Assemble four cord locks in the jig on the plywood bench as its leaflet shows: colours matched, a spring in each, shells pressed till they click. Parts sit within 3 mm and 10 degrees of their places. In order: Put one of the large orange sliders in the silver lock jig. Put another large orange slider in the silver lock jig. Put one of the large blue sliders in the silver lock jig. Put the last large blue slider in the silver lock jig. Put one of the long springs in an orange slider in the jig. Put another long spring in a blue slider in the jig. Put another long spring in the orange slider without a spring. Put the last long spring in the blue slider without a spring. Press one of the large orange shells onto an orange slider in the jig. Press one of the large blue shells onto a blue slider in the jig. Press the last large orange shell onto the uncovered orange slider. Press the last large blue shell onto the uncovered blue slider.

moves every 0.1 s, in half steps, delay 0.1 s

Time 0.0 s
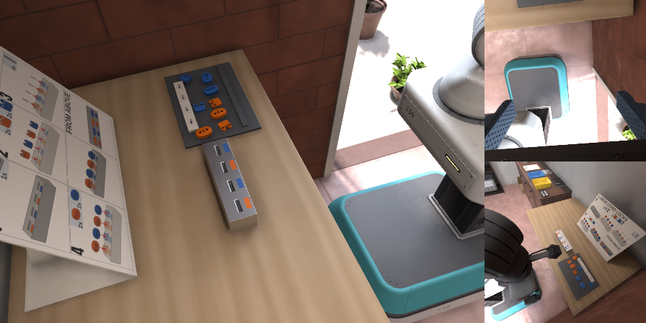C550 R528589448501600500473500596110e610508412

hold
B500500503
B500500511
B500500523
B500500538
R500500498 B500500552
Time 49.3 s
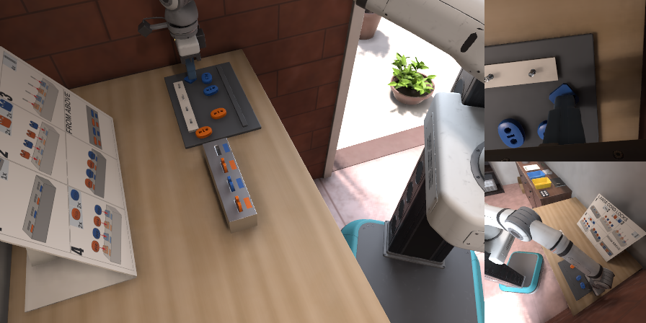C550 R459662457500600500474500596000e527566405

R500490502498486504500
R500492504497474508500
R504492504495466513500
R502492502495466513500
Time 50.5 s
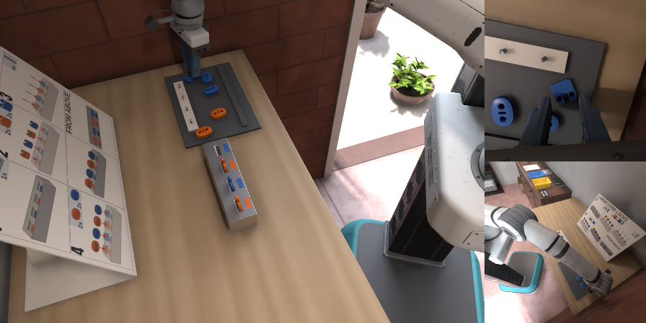C550 R460659457492600495443500582029e530563407

R498502500502464500500
R498502500502466500500
R498504500500478500500
R498506500
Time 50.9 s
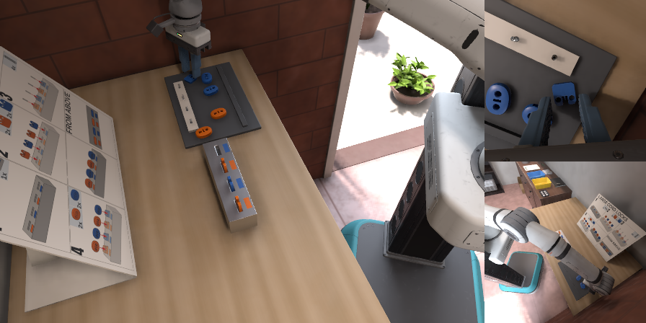C550 R459659457494600494425500566029e529565407

R500512500
R500510500
R500512500
R500512500
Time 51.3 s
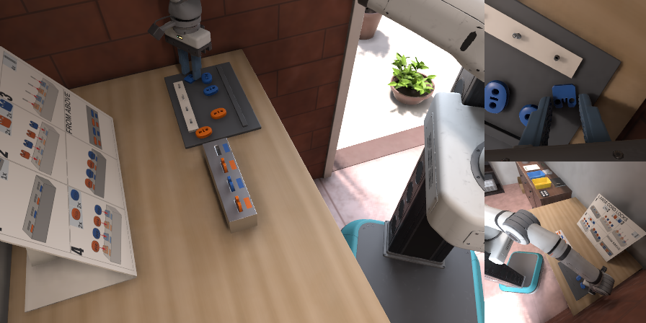C550 R459661457495600493422500563029e529568407

R500510500
hold
R500502500
hold
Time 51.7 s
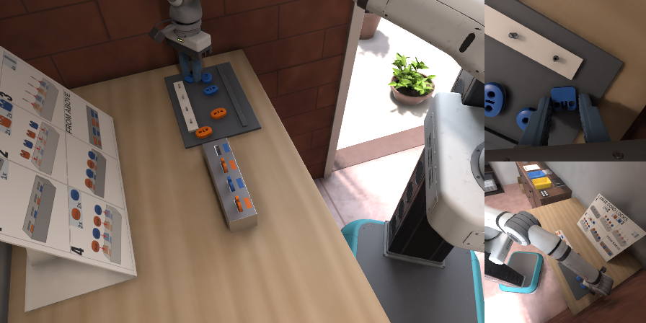C550 R459663457494600493422500563029e529569407

R500500498500500500489
hold
hold
R500500500
hold
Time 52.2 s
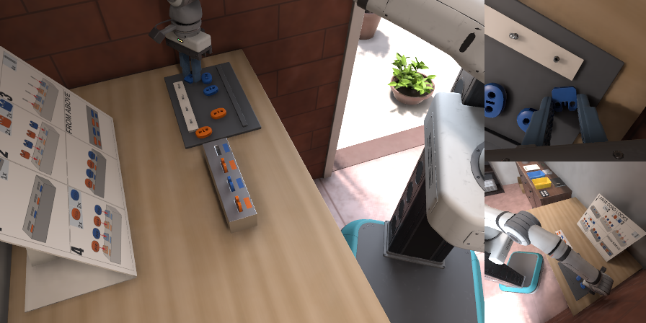C550 R459663457495600493422500563025e529569407

hold
R500496500500500500490
R500490500
R500480500
R500470500
R500472500
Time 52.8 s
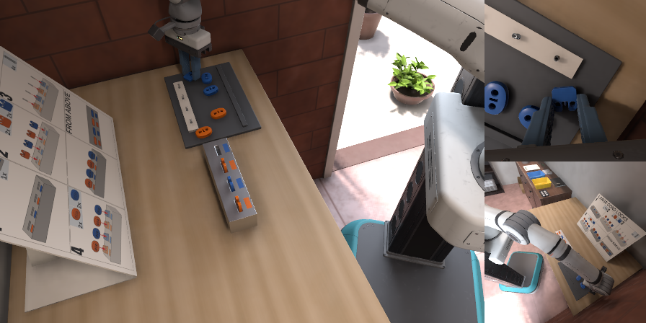C550 R459661457494600493422500563025e529568407

R500484500
hold
hold
hold
R506476477496522504500
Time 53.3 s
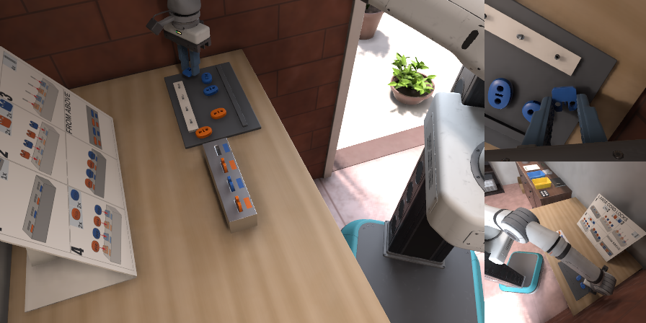C550 R459658457495600493422500563025e529566407

R509452453489544507500
R510438439479558508500
R508450439469562507500
R502464443462564506500
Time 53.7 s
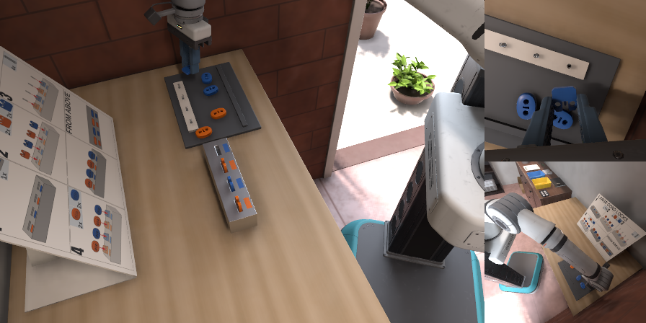C550 R460650450488599488440502580025e533553404

R502468445458562504500
R505476447456558504500
R505480449456554504500
R505484449456552502500
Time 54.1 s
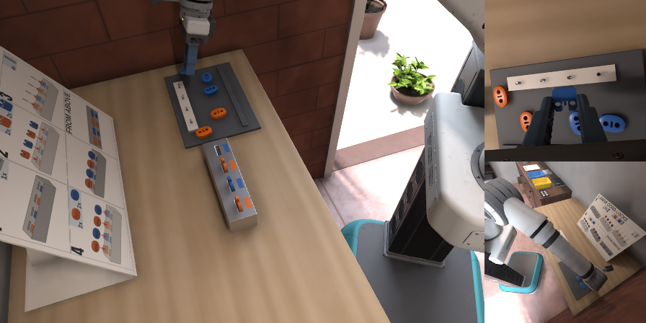C550 R461644439476592470479525594025e537545403

R505482449454550503500
R509486449454546503500
R511486451452546503500
R511488451452544503500
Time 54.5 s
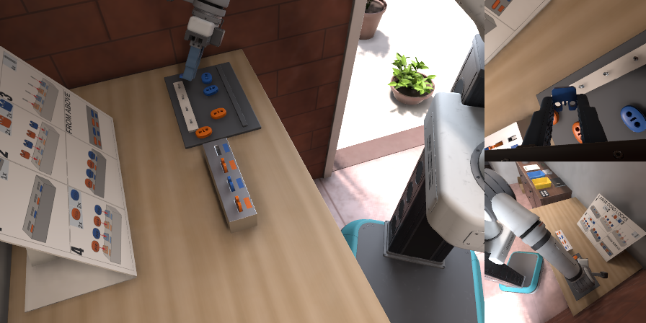C550 R462641428460580455510553584025e541540404

R511488451452542501500
R513488448450542501500
R517490448448542499500
R517490450445542498500
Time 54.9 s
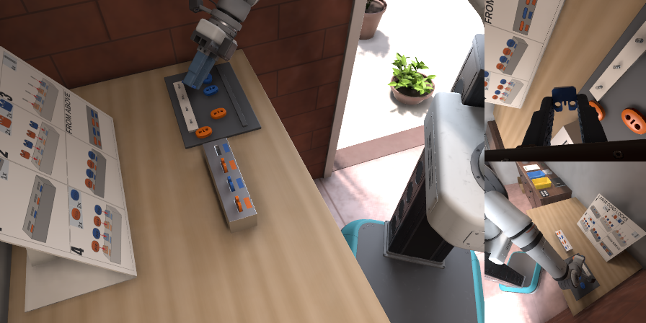C550 R465638418444562445532577555025e545536404

R519488452443540496500
R519486452441540492500
R521486452438538488500
R523486451436538486500
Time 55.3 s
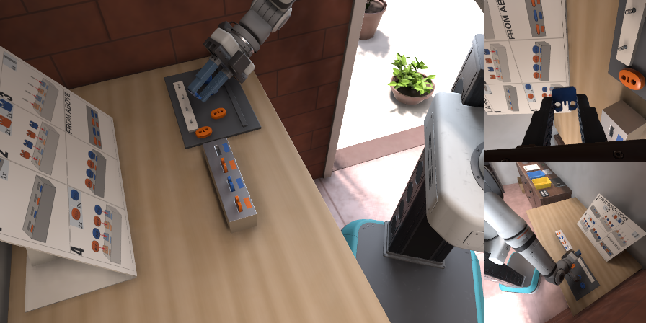C550 R468636408429542444545589510025e547534404

R525488451434538485500
R525490453430536483500
R526496455428534481500
R526510459426534479500
